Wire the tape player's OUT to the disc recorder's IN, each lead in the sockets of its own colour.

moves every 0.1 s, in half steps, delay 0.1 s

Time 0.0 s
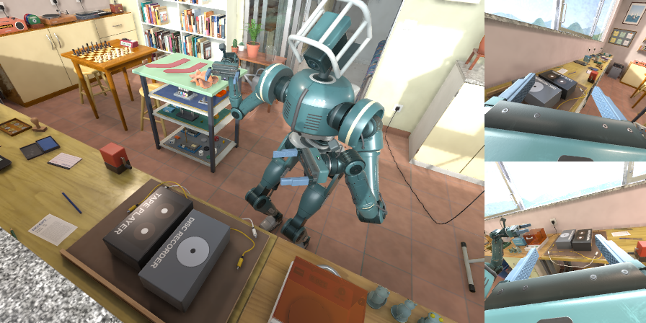C541 R484603500483507402401500517110e509671562 L533616384400507494494504600110e629674392

hold
R500494500 L500494500
R500482500e500482500 L500480500e500482500
R500464500e500464500 L500464500e500464500
R500450500e498452502 L500450500e498452498
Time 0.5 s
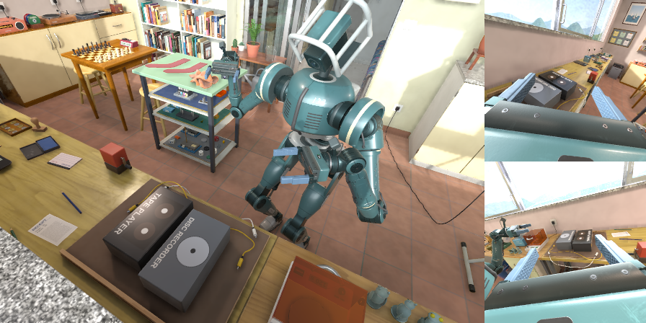C541 R484600500484507402401500517110e508670562 L533613383400507494494504600110e629673391

R500446500e492448505 L500448500e495450492
R500450500e494450502 L500450500e498452494
R500458500e502458498 L500458500e500458500
R500470500e512470493 L500470500e507464512
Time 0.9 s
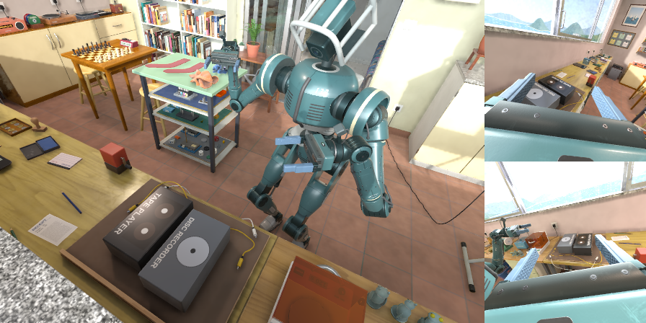C541 R484589500484507402401500517110e507659563 L533603384400507494494504600110e628663390

Re512484493 L500484500e507480512
hold
hold
R500498500
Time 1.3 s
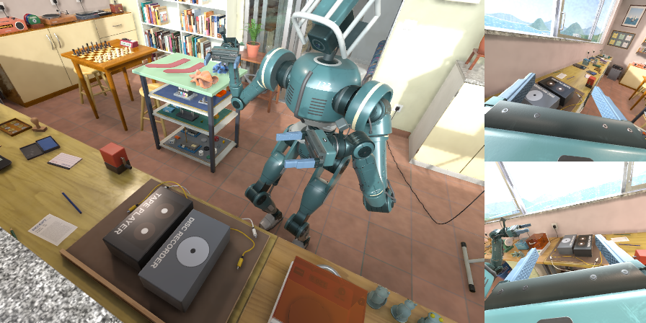C541 R484587500484507402401500517110e509655562 L533600383400507493494504600110e630658392

hold
L500500500
B506497506
B517492516
B531486527
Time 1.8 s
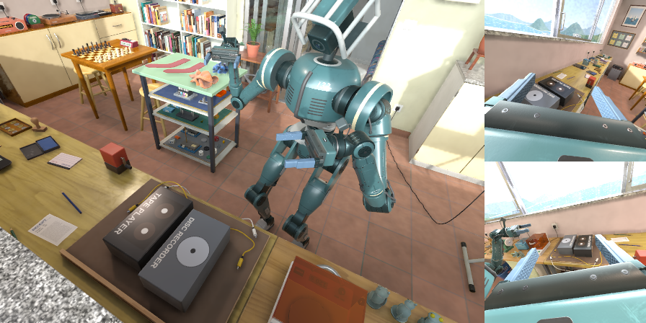C541 R484586499484507402401500516110e508655561 L533600383400507493493504600110e629658392

B542481537
B551478546
B557475551
B560474553
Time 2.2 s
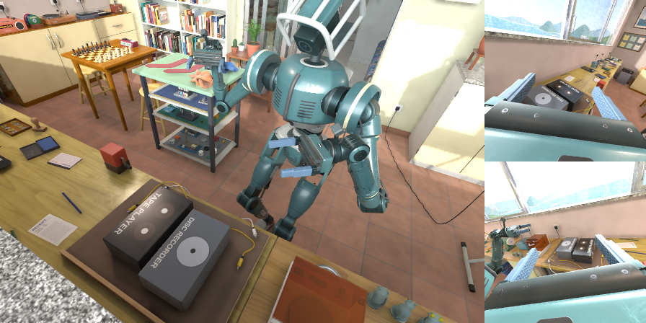C541 R467586483494507400400500506110e484655547 L527600373402507483483504599110e622658391

B560474554
B556476551
B550479545
B541482537
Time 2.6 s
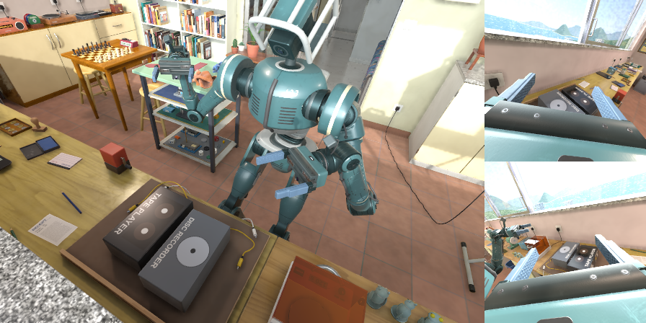C541 R444587455509507401400501491110e451655521 L520600355405507468468504595110e612658388

B530487527
B517492516
hold
hold
